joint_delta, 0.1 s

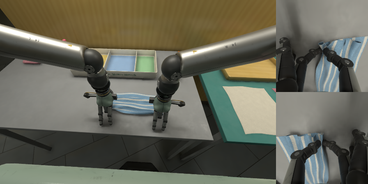R joints 108 23 -117 122 -65 3 8, 416 -88 18, 2 0 -100, -100 4 -2, 0, tips 0 -10 144, 23 79 145, 0 7 146, -23 80 145. L joints 113 35 -124 124 -64 4 -9, 430 169 19, 1 1 -100, 100 -6 1, 0, tips 0 11 145, 23 -85 142, 0 -6 147, -23 -78 145. Torso joints 659. Base. Head 3 52. Camera 129 4 559, 61 3 -79, 5 -100 0

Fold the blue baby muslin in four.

R512505509497492526494500t500524487i500499500m500465476r500500500 L514504509503489518503500t500475486i500497498m500537473r500500500 B500500500
